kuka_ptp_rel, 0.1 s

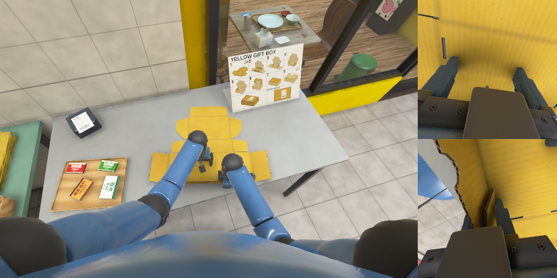R joints -23 -3 91 0 -87 -66, 391 -81 803, 2 0 -100, 100 -2 2, 27. L joints -22 16 65 0 -82 23, 491 47 795, 1 0 -100, 2 -100 0, 94. Torso joints 773. Base. Camera 93 0 1684, 52 0 -86, 1 -100 0

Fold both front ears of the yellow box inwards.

R: PTP_REL {A1 0.20, A2 0.44, A3 -0.50, A4 0.01, A5 0.29, A6 0.77}
R: GRIP(0.4)
L: PTP_REL {A1 0.01, A2 -0.03, A3 0.06, A4 0.00, A5 -0.02, A6 -0.01}
L: GRIP(94.0)
